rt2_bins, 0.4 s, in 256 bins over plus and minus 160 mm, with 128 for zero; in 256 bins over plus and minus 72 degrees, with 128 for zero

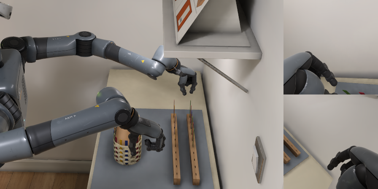R 517 -372 305, 0 0 -100, 100 0 0, 45, tips 17 5 123, 27 88 125, 6 44 74, -13 40 67. L 781 132 175, 7 -3 -100, -89 -45 -5, 5, tips 17 -31 124, 25 -61 125, 6 -44 75, -13 -40 67. Base. Camera 332 -1339 1134, 14 83 -54, 99 -17 0

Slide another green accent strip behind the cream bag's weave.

0 128 128 128 128 128 128 136 128 128 128 128 128 128 128 128 128 128 128 128 140 126 97 128 128 128 246 129 127 128 128 129 129 128 128 128 128 128 128 128 128 128
